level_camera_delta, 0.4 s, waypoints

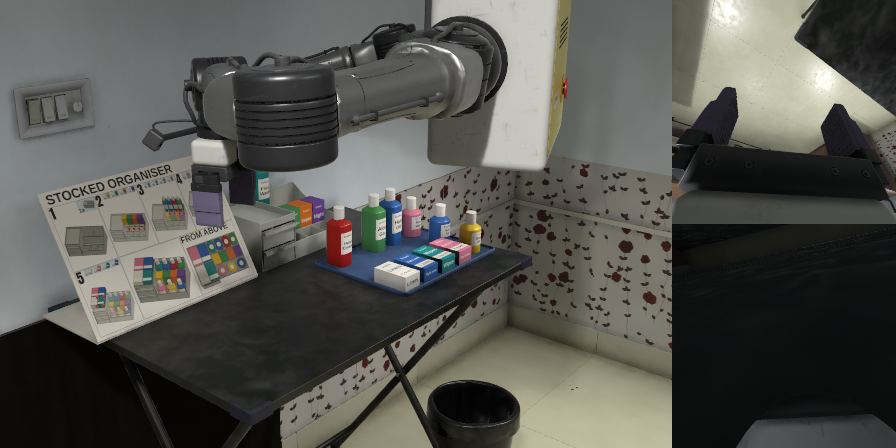R -194 498 1931, -10 99 9, 66 0 75, 24. L -157 358 1111, 0 100 0, 32 0 95, 94. Base. Camera 1467, 0 33 94, 100 1 0

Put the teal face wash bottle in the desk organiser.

R499554499501501500495 L500500500501500500500 B500500500
